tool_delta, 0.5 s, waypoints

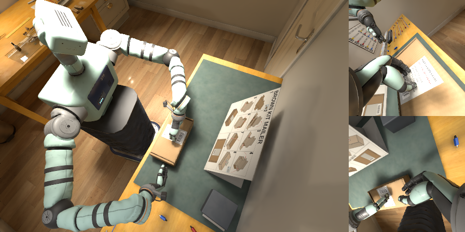R -96 717 90, 21 22 95, 15 95 -26, 13, tips 13 26 105, 18 52 105, 3 52 106. L -57 801 268, -1 100 0, 25 0 97, 28, tips 12 -20 105, 18 -61 106, 4 -61 106. Base. Camera 1734, -7 91 42, 100 7 0

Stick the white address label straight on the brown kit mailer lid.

R501501500500500500500t500500500i500500500m500501500 L476497509500499500507t495505500i500496500m500500499 B500500500
